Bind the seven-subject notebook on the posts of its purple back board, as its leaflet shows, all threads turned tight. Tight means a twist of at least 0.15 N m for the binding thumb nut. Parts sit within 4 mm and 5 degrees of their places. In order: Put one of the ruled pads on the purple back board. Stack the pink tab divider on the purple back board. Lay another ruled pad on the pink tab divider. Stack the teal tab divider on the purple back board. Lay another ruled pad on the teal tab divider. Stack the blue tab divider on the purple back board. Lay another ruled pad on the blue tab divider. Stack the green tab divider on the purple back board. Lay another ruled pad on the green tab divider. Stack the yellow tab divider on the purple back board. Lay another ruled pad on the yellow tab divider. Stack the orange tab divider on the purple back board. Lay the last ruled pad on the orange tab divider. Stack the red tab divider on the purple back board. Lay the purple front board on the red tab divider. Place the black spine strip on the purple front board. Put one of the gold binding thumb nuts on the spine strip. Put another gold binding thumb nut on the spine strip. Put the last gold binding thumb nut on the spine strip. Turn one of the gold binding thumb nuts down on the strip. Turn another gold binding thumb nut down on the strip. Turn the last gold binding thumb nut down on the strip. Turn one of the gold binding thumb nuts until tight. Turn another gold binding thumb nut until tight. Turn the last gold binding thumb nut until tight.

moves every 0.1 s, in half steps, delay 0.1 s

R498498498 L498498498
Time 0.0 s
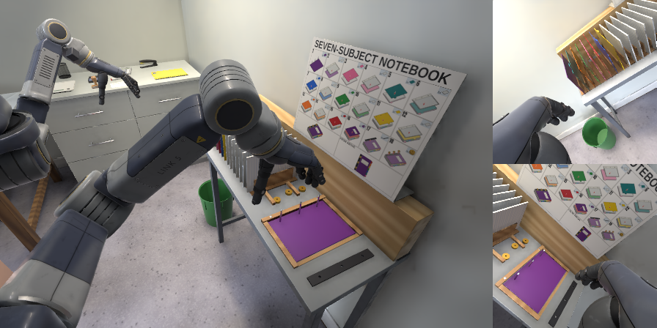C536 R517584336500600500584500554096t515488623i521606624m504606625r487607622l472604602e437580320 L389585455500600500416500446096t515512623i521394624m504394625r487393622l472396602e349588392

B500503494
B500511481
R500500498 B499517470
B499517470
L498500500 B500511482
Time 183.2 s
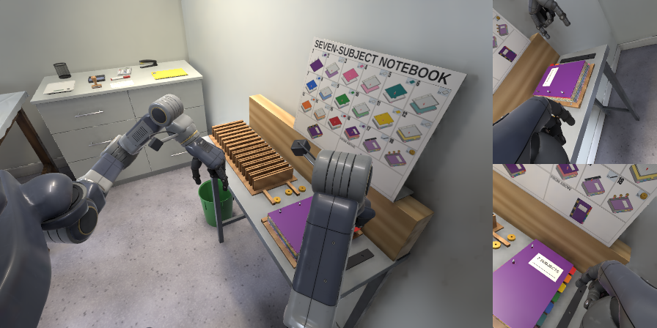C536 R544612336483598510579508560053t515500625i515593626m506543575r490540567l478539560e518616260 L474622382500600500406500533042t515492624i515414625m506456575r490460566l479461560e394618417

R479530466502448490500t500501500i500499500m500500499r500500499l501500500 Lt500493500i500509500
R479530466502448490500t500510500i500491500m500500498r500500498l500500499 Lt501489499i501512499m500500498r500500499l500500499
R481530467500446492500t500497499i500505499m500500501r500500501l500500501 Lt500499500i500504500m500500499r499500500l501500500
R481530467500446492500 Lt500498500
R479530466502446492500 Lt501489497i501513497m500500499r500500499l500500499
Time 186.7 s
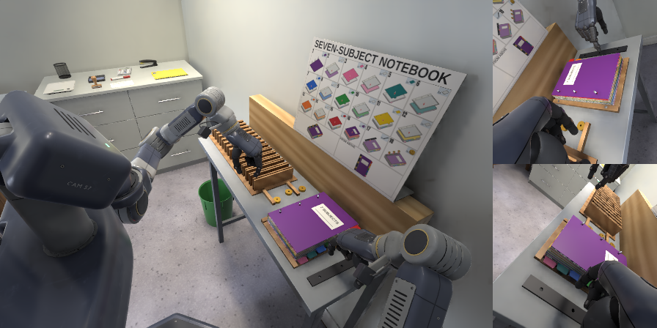C536 R560642330500600500460500591050t515502624i515592625m506543574r490540566l479539560e545635254 L503623398500600500406500533022t515479625i515428625m506456574r490460566l478461560e424618433

hold
hold
hold
hold
hold
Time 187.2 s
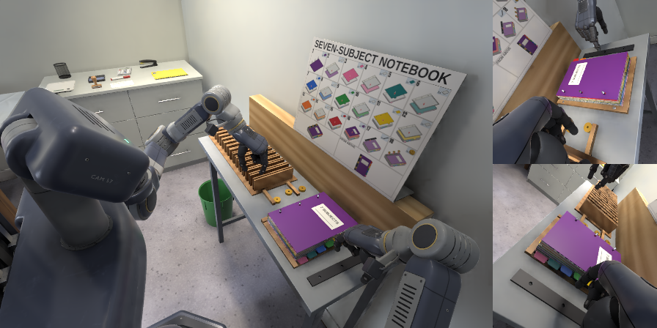C536 R561641331500600501460500591050t515502624i515592625m506543574r490540566l479539560e546636255 L504622398500600500405500533022t515479625i515428625m506456574r490460566l478461560e425618434

hold
R498498498
hold
hold
hold
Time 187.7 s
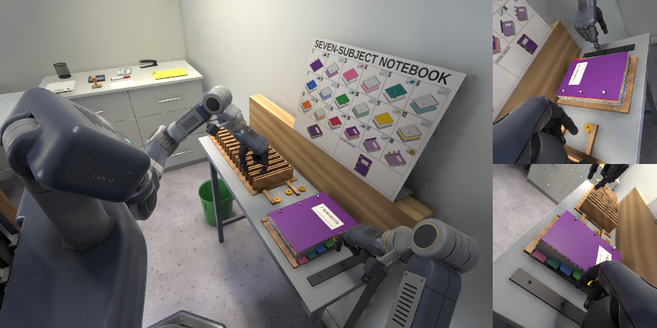C536 R562641331500600500460500591050t515502624i515592625m506543574r490540566l479539560e546635255 L505622399500600500405500533022t515479625i515428625m506456574r490460566l478461560e425618434

R501514496
R501528494
R500534492
R500534492
R503522486
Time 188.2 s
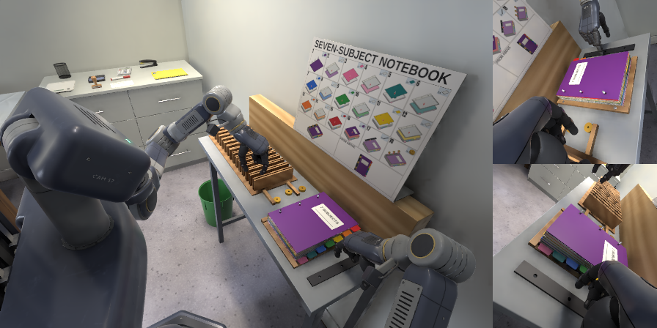C536 R563647330500600500460500591050t515502624i515592625m506543574r490540566l479539560e545639254 L505622399500600500405500533022t515479625i515428625m506456574r490460566l478461560e425618434

R507508479
R510502476
R510500476
R507500479
R504500484
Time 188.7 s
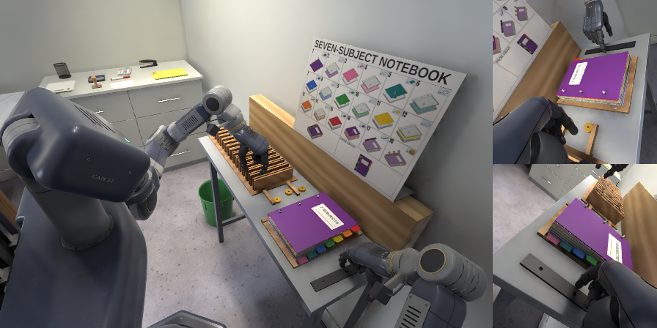C536 R565650324500600501460499591050t515502624i515592625m506543574r490540566l479539560e543642250 L505622399500600500405500533022t515479625i515428625m506456574r490460566l478461560e425618434

R502500492i500499500
hold
hold
R498498500t500502499
R497498503t501508494
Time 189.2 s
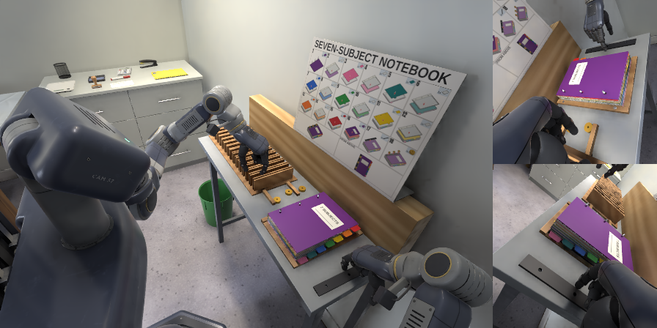C536 R566650323500600500460499591050t515502624i515591625m506543574r490540566l479539560e543642250 L505622399500600500405500533022t515479625i515428625m506456574r490460566l478461560e425618434

R494498507t501512485
R494500507t500511484
R494500507t500509488
R494498509t499503501i501487497m500500499r500500499l500500499
R494498509t500498501i500497497m500501500
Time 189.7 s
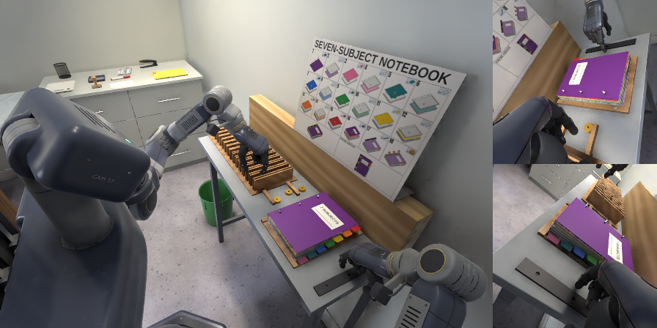C536 R565650325500600500460500591034t516518607i515590625m506543574r490540566l479539560e543642251 L505622399500600500405500533022t515479625i515428625m506456574r490460566l478461560e425618434

R496498509t500502498i500491483m500501500
R494500507t500500496i500494484m500500501
R494500507i501492488r500500501e503494503
R494498509t500505498i500499501m500499499r499500500
R496498509t502516496i502489497m500500497r500500498l500501498
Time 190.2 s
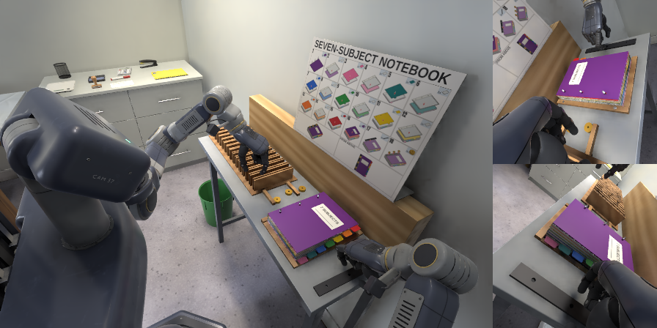C536 R563650328500600500460500591026t516519606i516576609m506544575r490540566l479539559e544641252 L505622399500600500405500533022t515479625i515428625m506456574r490460566l478461560e425618434

R494500509t501502500i501496498m500500499r500501500l501500500
R494500507t501506499i502488494m500500498r500500499l500500499
R495498505t499492502i499504501m500500502r500500501l500500501
R497498503l500500501
Ri499507502r500500501
